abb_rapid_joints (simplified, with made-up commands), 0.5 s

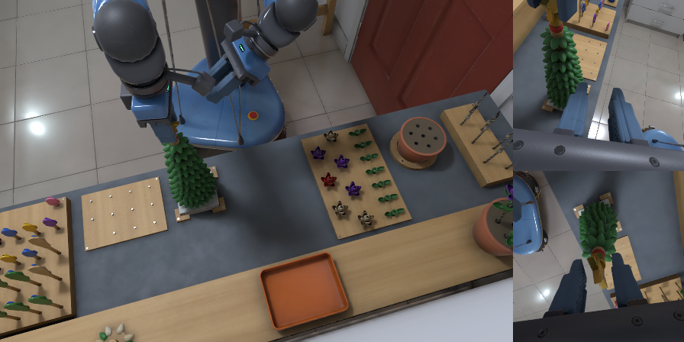R joints -27 65 42 0 -107 106, 666 86 319, 0 0 -100, 98 19 0, 33. L joints 12 12 115 50 -100 130, 549 141 285, 40 -69 -60, -87 -50 0, 28. Torso joints 693. Base. Camera 1006 300 883, -43 -7 -90, -12 99 -2
T_ROB_R: MoveAbsJ [-27.2,65.3,41.9,0.0,-107.2,106.3], v10, fine, tool0;
T_ROB_R: g_MoveTo 32.9;
T_ROB_L: MoveAbsJ [11.8,12.4,115.1,50.4,-99.7,130.1], v10, fine, tool0;
T_ROB_L: g_MoveTo 28.0;
Set_torso [692.8];
Set_base [0.0,0.0,0.0];

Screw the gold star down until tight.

T_ROB_R: MoveAbsJ [-27.1,65.0,45.2,0.2,-109.2,107.0], v30, fine, tool0;
T_ROB_R: g_MoveTo 40.1;
Set_base [0.1,0.1,0.0];
